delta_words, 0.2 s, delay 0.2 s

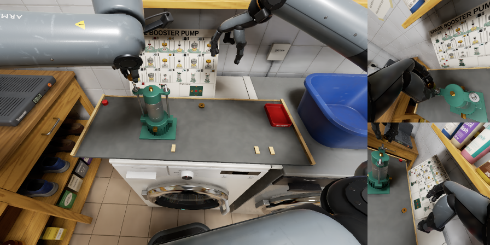R 139 269 499, 1 100 0, -74 1 68, 67, tips 16 5 124, 27 88 125, 6 89 125, -13 41 67. L -151 272 393, 0 100 0, 60 0 -80, 19, tips 17 -30 123, 25 -66 125, 6 -64 124, -14 -42 57. Base. Head -12 52. Camera 545, 0 78 62, 100 0 0

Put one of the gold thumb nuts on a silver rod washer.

R left 1 open 1t500499500i500500500m500500500r500500500 L down 7 tipaway 0 close 15t501490497i499507498m500504498r500500500 B500500500
